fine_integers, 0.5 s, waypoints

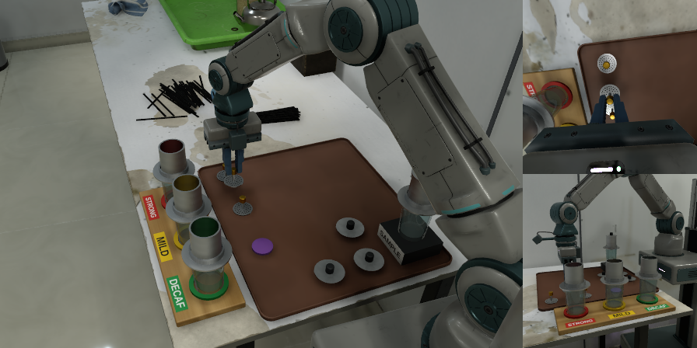R 603 231 75, 0 0 -100, 5 -100 0, 13. Camera -229 427 743, 74 -23 -63, -29 -96 2
60269,23105,7504,-31376,-811,30,1268

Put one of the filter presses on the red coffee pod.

60379,24956,17982,-31374,-815,30,997
